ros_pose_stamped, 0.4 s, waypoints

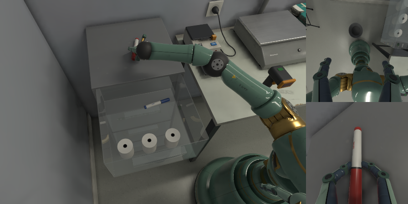R 487 -613 228, 10 -75 -65, -90 22 -39, 13, tips 0 -13 96, 0 11 96. L 357 76 437, 0 0 -100, 0 -100 0, 83, tips 0 50 96, 0 -49 97. Camera 580 31 819, -15 -52 -84, -97 24 2
right_pose: {position: {x: 0.4875, y: -0.6130, z: 0.2275}, orientation: {x: 0.501, y: -0.758, z: 0.376, w: 0.181}}
right_gripper: {position: 0.0126}
right_thumb: {thumb_x: 0.0000, thumb_y: -0.0127, thumb_z: 0.0962}
right_index: {index_x: 0.0000, index_y: 0.0108, index_z: 0.0963}
left_pose: {position: {x: 0.3567, y: 0.0755, z: 0.4369}, orientation: {x: -1.000, y: 0.000, z: 0.001, w: 0.001}}
left_gripper: {position: 0.0832}
left_thumb: {thumb_x: 0.0000, thumb_y: 0.0497, thumb_z: 0.0964}
left_index: {index_x: 0.0000, index_y: -0.0493, index_z: 0.0967}

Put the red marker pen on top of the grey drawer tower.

right_pose: {position: {x: 0.4866, y: -0.6099, z: 0.2302}, orientation: {x: 0.500, y: -0.759, z: 0.375, w: 0.181}}
right_gripper: {position: 0.0252}
right_thumb: {thumb_x: 0.0000, thumb_y: -0.0211, thumb_z: 0.0966}
right_index: {index_x: 0.0000, index_y: 0.0192, index_z: 0.0967}
left_pose: {position: {x: 0.3570, y: 0.0758, z: 0.4362}, orientation: {x: -1.000, y: 0.000, z: 0.001, w: 0.000}}
